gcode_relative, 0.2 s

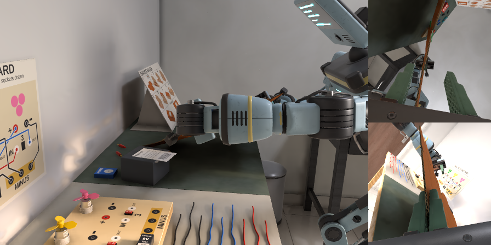R 435 -116 938, 27 95 15, 51 -27 82, 3. L 633 256 963, -11 -95 -28, 40 -30 86, 45. Base. Camera 576 1238 1232, 12 -96 -26, -99 -13 1

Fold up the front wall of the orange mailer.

T1 G91 G1 X0.0 Y0.0 Z0.0 A0.0 B0.0 C0.0 S0.1
T2 G91 G1 X5.0 Y-22.6 Z-14.0 A-0.9 B0.0 C-0.9 S45.4
